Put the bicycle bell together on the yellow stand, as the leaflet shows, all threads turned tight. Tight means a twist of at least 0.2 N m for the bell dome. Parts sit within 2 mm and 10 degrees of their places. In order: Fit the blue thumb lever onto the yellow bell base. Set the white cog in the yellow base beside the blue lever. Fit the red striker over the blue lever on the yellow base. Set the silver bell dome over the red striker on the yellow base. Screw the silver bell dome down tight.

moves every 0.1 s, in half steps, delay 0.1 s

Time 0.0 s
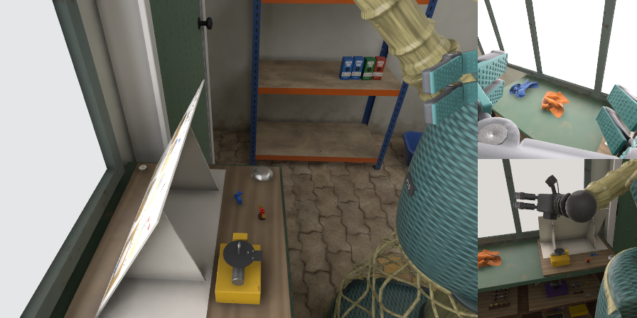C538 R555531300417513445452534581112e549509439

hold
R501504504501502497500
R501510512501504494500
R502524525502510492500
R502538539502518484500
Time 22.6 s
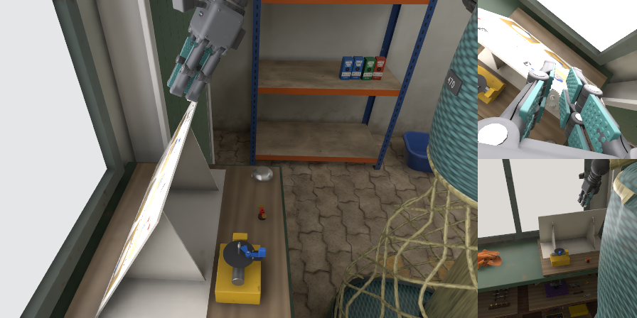C538 R483562376453586479460500592017e546478497

R542520445499462498500
R541524446499464498500
R538530445499462498500
R536534447500462500500e474536486
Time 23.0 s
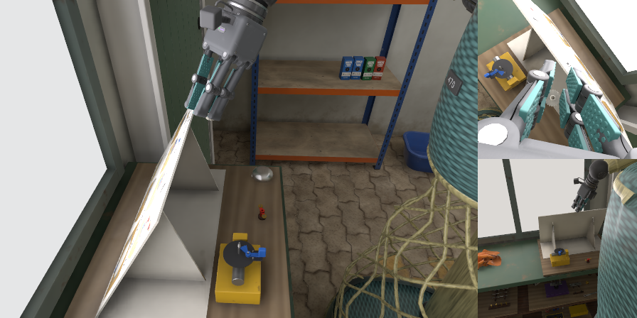C538 R492567364461586467436500577017e542482494

R535538448500462500500
R531542450500462500500
R528548452499464498500
R525550454499464498500
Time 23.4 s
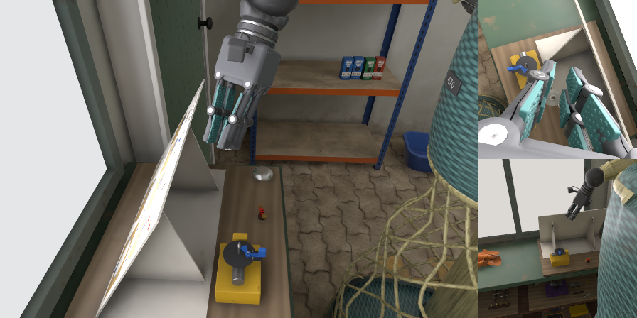C538 R500576353471586458417500555017e535491489

R521552457500464500500
R517556457500462500500
R514560459499462498500
R510562464500464500500
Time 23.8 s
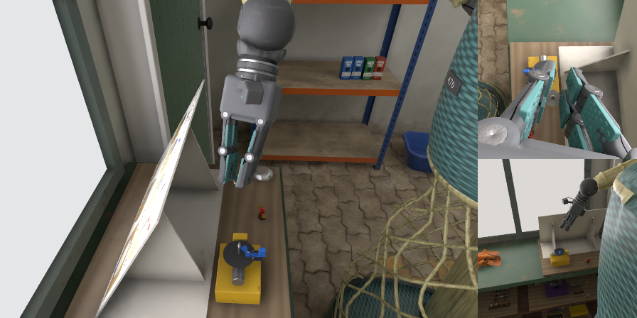C538 R504588343485586451404500530017e529502483

R506564469498464501500e473572482
R502566474498466501500e477576487
R499566484500476500500e482566488
R499562491500488500500
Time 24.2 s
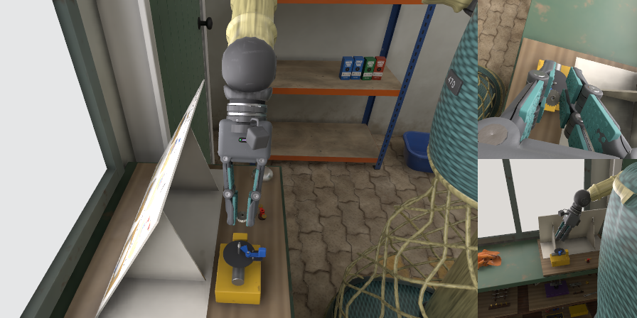C538 R505602337498586449400500504017e523517479

R499546496500496500500
R500528500
R498512501
hold
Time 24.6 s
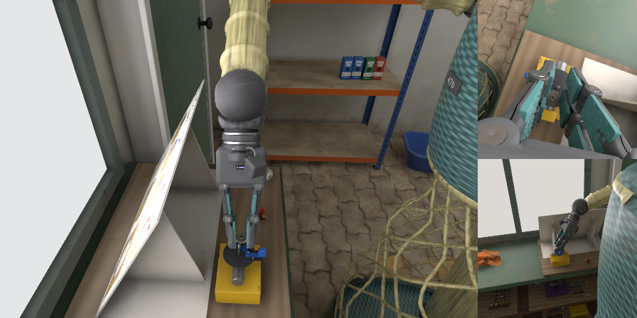C538 R505611336500586448400500501017e522522478

hold
hold
R499500498
R496504498
R496508498
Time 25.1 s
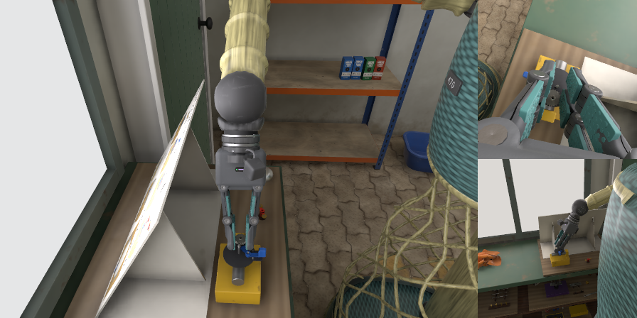C538 R504611336500586449400500501017e522522477

R499510498
R502510499
R502510499
R500508500
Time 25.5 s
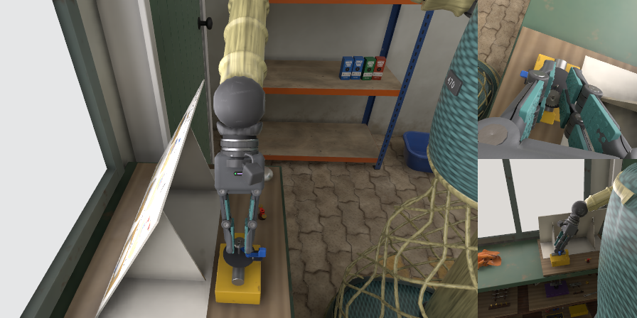C538 R504614336500586449400500501017e522523477

R500508500
hold
hold
hold
R502500499500500500510
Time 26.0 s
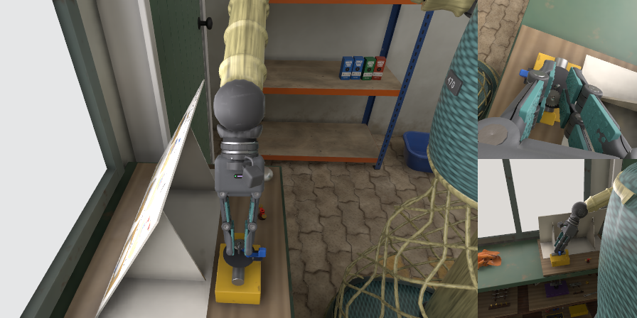C538 R504615336500586449400500501017e522524477

hold
hold
hold
R500496500
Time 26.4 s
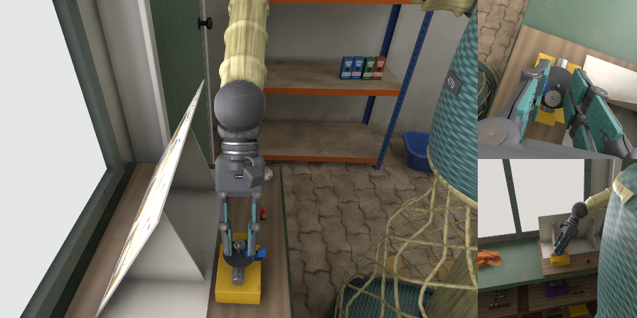C538 R504615336500586449400500501028e522524477

R500486500
R500474500500502500500
R504466509500510500500
R506462520500518500533
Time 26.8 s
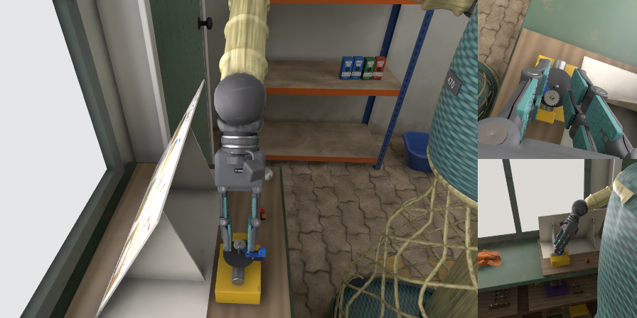C538 R504610337498586449400500504028e523520478

R510472532499528503500
R513488537498534501500
R514496539500534500500
R512500540500536500500
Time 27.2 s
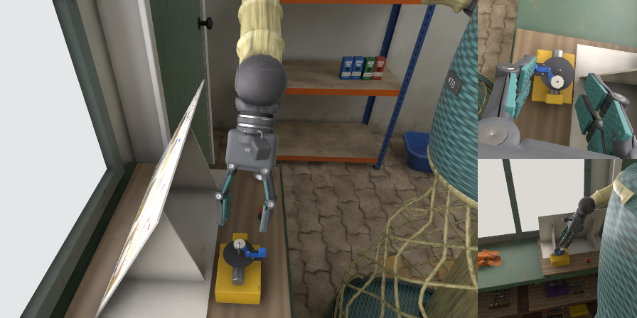C538 R507606345485585450404500527061e526512484

R514504539498536501500
R514508539498536501500
R514508539500536500500
R513508537500536500500
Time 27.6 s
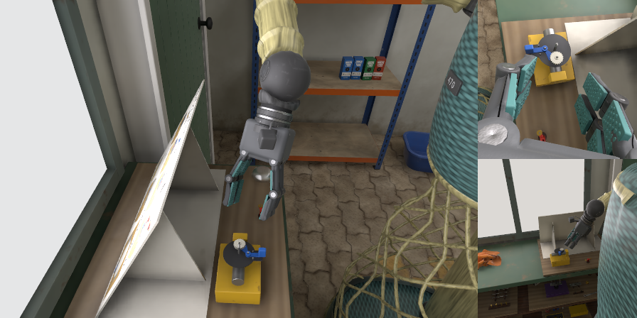C538 R510607354472585455415499553061e529515491

R513512537498536501500
R513514537498534501500
R513514537498534501500
R515518536500536500500
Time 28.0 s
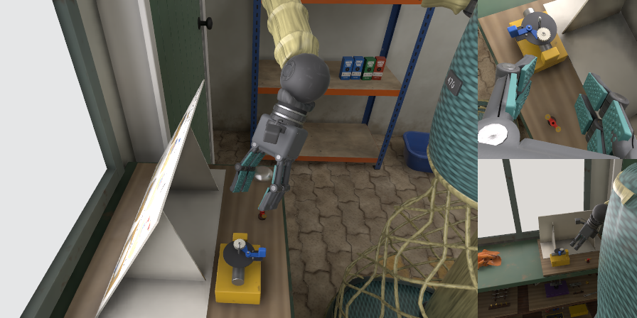C538 R512610362460584463432500573061e531522496

R513520534501536502500
R512522533501536502500
R510526529498534501500
R508528526498534501500
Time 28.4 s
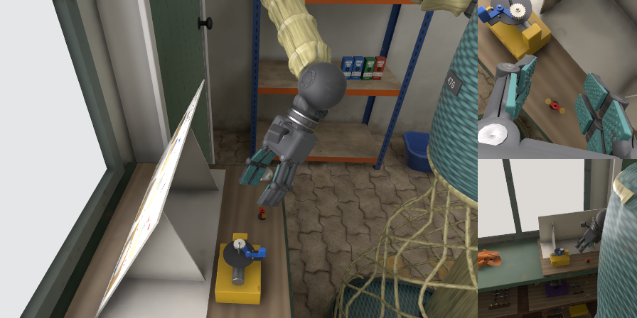C538 R515615369452584475454500589061e531531498

R508526519500528500500
R507522510500522500500
R503518505501516502500
R501512502501508502500
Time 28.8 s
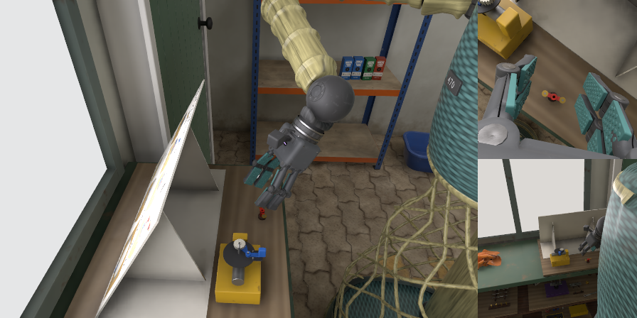C538 R516620373447583484471500596061e530537496

R500504500500504500500
hold
hold
hold
R498508501502502499491
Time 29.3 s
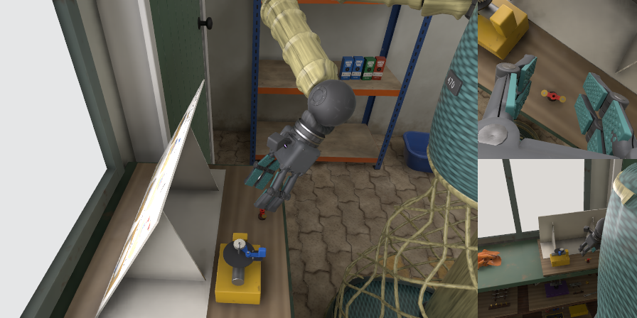C538 R516621373447583485472500596061e529538495

R497516502502506499500
R496526505500508500500
R494534506500508500500
R496534505500506500500
